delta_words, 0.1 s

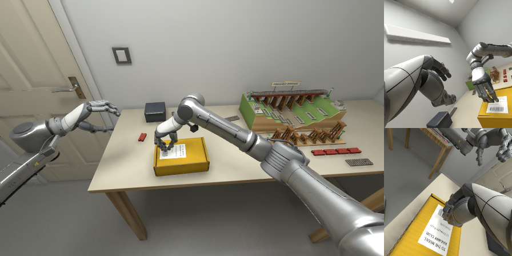R -104 520 461, -2 100 -1, -99 -2 -11, 0, tips 18 45 132, 24 60 134, 6 62 134, -11 65 131. L -293 377 466, 72 57 39, -43 82 -38, 49, tips 13 -18 134, 25 -83 135, 7 -83 135, -11 -84 131. Base. Camera 1479, 0 66 75, 100 0 0

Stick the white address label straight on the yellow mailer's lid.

R left 7 down 24 near 1 tipaway 0 open 12t498491503i501505502m501502501r500500500 L right 0 open 1t500500500i500500500m500500500r500500500 B500500500
